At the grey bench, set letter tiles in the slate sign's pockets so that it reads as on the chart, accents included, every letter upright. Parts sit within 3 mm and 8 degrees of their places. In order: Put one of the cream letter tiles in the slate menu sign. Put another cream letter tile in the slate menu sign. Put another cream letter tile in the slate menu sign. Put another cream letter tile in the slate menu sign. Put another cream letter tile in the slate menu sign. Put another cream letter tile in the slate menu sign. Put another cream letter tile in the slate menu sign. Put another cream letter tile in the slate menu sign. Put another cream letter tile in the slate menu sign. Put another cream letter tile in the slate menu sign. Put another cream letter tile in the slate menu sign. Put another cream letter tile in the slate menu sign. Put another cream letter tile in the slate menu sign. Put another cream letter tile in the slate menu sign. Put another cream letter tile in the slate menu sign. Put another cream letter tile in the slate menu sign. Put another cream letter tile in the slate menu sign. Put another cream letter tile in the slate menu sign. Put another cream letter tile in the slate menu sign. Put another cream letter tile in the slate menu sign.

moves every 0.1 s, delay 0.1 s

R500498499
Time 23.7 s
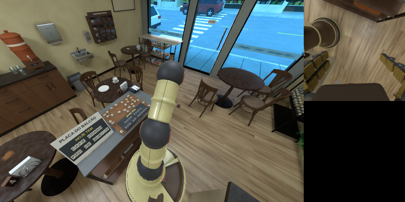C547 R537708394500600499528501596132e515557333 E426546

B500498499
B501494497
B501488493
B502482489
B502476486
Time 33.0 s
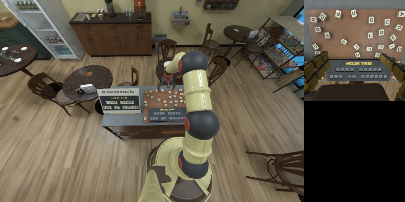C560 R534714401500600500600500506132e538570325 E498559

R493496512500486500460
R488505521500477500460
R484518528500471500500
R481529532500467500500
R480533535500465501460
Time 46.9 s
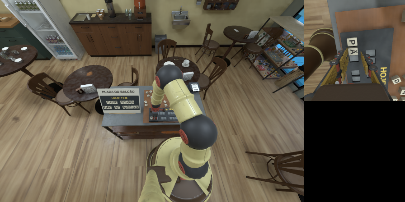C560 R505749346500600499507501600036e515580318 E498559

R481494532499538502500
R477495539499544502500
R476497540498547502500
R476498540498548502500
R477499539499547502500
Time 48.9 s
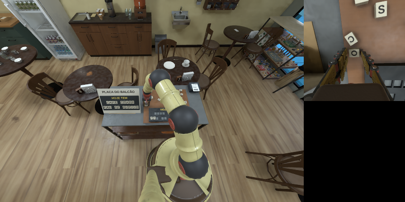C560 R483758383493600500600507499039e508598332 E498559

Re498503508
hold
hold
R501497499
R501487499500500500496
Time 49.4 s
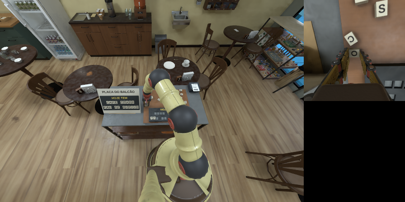C560 R483758383493600500600507499030e508598333 E498559

R502477498500498500500
R507475492500492500500
R514483483500483499500
R521488474500472499500
R527491467500462498500
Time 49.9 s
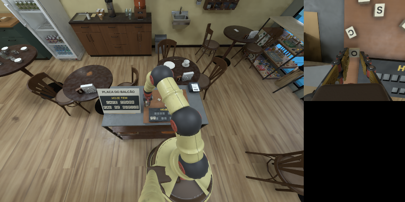C560 R487750379493600500598506517030e510590329 E498559

R532493462500456498500
R534495459500454499500
R534497457499452499500
R534498458498452499500
R531500461498455499500
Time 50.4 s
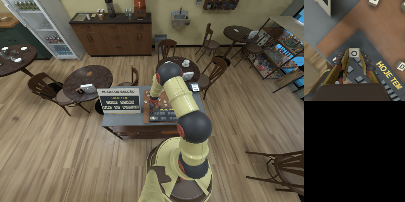C560 R503748358497600496554505584030e516582323 E498559

R528503465499460500500
R522506473499470500500
R515507481499480500500
R507504491499489500500
R503501497
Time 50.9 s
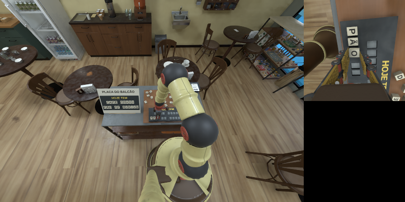C560 R513750344500600493500507600030e521580321 E498559

R501499499
hold
hold
hold
R501502499
R501507499
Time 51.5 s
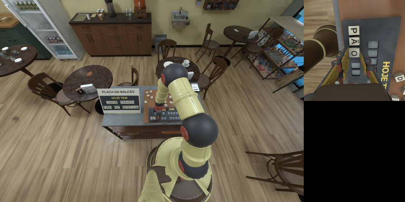C560 R514751344500600492499508600030e521581321 E498559

R501510499
R501510499
R501505500
R501501499
Re496500506
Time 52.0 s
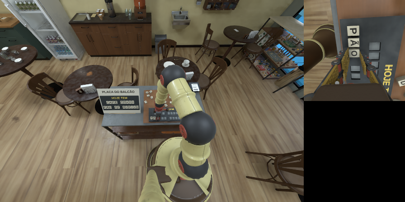C560 R514755344500600492499508600030e521585323 E498559

hold
hold
R501498500500500500510
R501498499500500500506
hold
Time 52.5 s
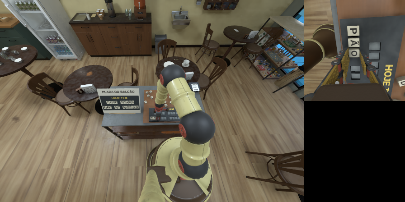C560 R514755344500600492499508600030e521585324 E498559

hold
hold
hold
R501497500
R501489500
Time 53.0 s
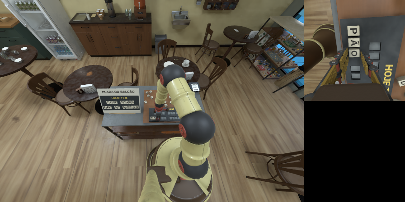C560 R514755344500600492499508600036e521585324 E498559

R500482501
R495481508501498501500
R489486518501495501503
R481491532501491502500
R474494542502487504500
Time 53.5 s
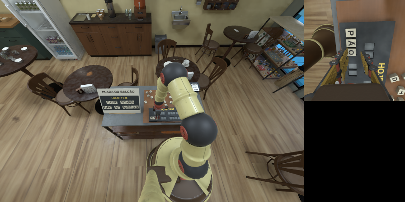C560 R511749348499600493495507600036e520580322 E498559

R470495550502485504500
R469496552503485504500
R468498553504485505500
R468500552504485505500
R470501548504486504500
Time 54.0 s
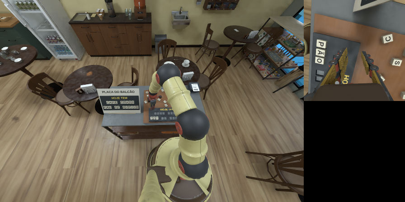C560 R496748374494600496470502595039e516587327 E498559

R473503543504487504500
R480506533503490503500
R488507522502493502500
R495504510502497502500
hold
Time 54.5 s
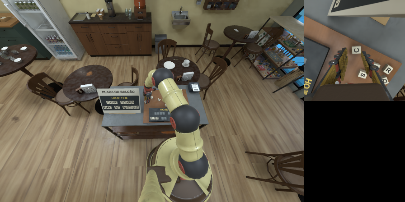C561 R484751395490599498450497587039e512599333 E498559

hold
hold
hold
hold
R500507499
